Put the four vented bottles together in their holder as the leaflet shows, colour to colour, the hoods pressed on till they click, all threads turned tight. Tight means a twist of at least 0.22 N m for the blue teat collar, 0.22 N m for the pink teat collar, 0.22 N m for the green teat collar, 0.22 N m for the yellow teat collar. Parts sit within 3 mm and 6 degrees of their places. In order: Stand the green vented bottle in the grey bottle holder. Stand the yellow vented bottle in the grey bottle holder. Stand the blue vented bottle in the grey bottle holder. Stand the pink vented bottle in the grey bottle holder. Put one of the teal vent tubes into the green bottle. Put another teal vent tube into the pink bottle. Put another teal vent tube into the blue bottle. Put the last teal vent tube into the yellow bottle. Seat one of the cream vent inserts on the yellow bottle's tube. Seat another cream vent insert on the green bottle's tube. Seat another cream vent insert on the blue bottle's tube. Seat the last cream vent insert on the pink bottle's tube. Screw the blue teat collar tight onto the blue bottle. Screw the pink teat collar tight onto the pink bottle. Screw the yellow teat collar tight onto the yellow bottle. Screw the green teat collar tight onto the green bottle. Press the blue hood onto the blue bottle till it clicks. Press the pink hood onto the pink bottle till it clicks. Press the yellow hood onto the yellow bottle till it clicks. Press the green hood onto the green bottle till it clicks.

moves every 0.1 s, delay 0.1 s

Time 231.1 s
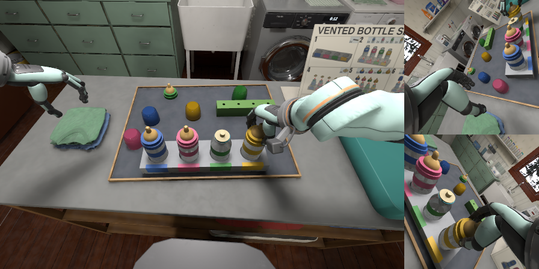C554 R531588313500600502458498591042t510512604i518566605m503569605e615549274 L422569320501600500437500422046t512490605i518432605m503431605e369519240 E503545

R501498498501446501500
R502498500500446501500e495515504
R501498501499446500500
R501499500500446500500
R501498499500446500500
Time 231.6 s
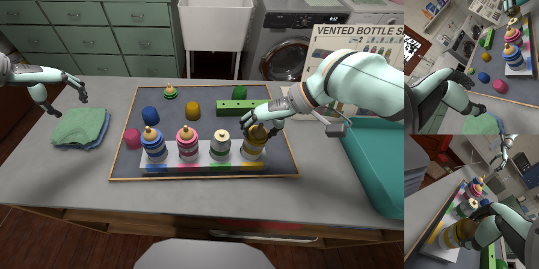C554 R532587313498600501401498511042t511512604i519567605m503569605e616556273 L422569320500600500437501422046t512490605i518432605m503431605e369519240 E503545

R501498499500446500500
R500498500500450500500
R500502500500469499500
R500506499500493499500
R500505498500521499500
